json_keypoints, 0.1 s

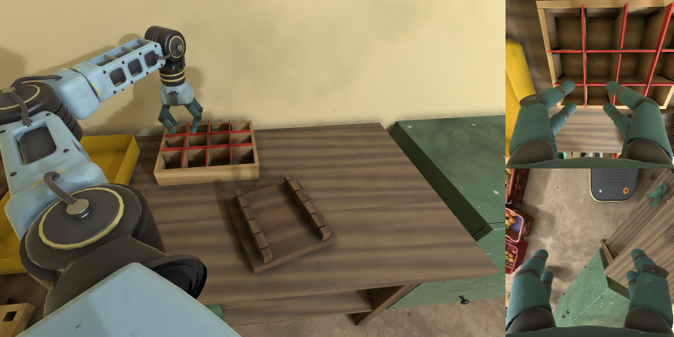R 416 -224 1122, 0 0 -100, 0 100 0, 112, tips 19 -66 131, 19 66 131, -19 66 131, -19 -66 131. L 338 635 951, -1 1 -100, 81 -59 -2, 42, tips 19 30 131, 19 -28 131, -19 -28 131, -19 29 131. Head 49 45. Camera 106 63 1361, 46 53 -71, 75 -66 0
{"right": {"points": [415.9, -223.9, 1242.5, 415.6, -290.0, 1122.6, 415.6, -158.3, 1122.3], "thumb": [18.6, -65.8, 131.2], "index": [18.6, 65.7, 131.2], "middle": [-18.6, 65.7, 131.2], "ring": [-18.6, -65.7, 131.2]}, "left": {"points": [339.3, 633.7, 1071.0, 362.6, 616.5, 950.5, 312.7, 653.3, 951.5], "thumb": [18.7, 29.9, 131.0], "index": [18.6, -28.3, 130.9], "middle": [-18.6, -28.5, 131.4], "ring": [-18.6, 28.6, 131.0]}, "head": [0.855, 0.785]}

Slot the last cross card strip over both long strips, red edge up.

{"right": {"points": [416.0, -224.2, 1242.3, 415.8, -290.1, 1122.3, 415.7, -158.4, 1122.3]}, "left": {"points": [327.8, 583.0, 1095.5, 351.6, 564.6, 974.9, 299.5, 603.0, 976.2], "thumb": [18.7, 30.8, 131.0], "index": [18.6, -31.0, 130.8], "middle": [-18.6, -31.4, 131.3], "ring": [-18.6, 30.8, 131.0]}}
